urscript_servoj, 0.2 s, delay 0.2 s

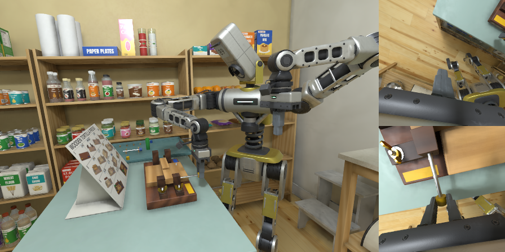R joints 86 34 -101 114 82 -80 -59, 373 -97 69, 1 -1 -100, -65 -76 0, 20. L joints 141 45 -125 112 -57 83 26, 380 200 287, 0 0 -100, -48 -88 0, 0. Torso joints 460. Base. Camera 1028 321 439, -80 -57 -20, -57 82 -4
servoj([1.5092, 0.5908, -1.7643, 1.9825, 1.4238, -1.3884, -1.0237]) # right
rq_move(208) # right
servoj([2.4661, 0.7905, -2.1797, 1.9591, -0.9917, 1.4543, 0.4466]) # left
rq_move(255) # left
set_torso([0.460])
set_base([0.000, 0.000, 0.0000])

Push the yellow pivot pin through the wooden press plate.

servoj([1.5109, 0.6064, -1.7620, 1.9624, 1.4300, -1.3870, -1.0606]) # right
rq_move(255) # right
set_base([0.000, 0.000, 0.0001])
